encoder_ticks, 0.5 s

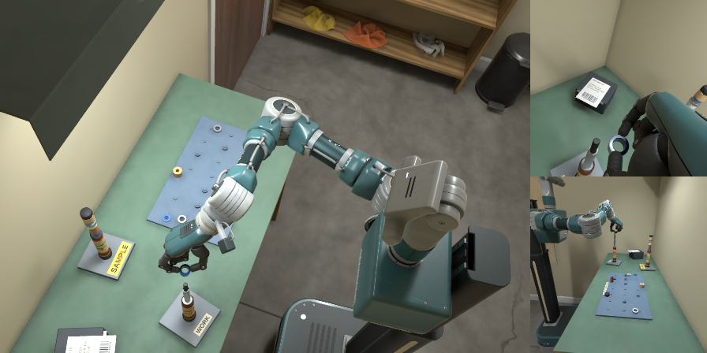R joints 88 28 -71 112 69 -76 70, 494 104 279, -11 31 -94, 94 34 0, 10, tips 18 29 107, 17 64 108, 6 45 63, -10 43 56, -22 42 51. Torso joints 645. Camera 335 460 1332, 3 -52 -85, -97 -22 10
3049,2361,1242,3317,2830,1186,2848,10,18,29,107,17,64,108,6,45,63,-10,43,56,-22,42,51,645

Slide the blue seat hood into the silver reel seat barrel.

3054,2315,1239,3279,2858,1165,2862,0,18,34,104,19,57,106,7,45,63,-10,43,56,-22,42,51,645
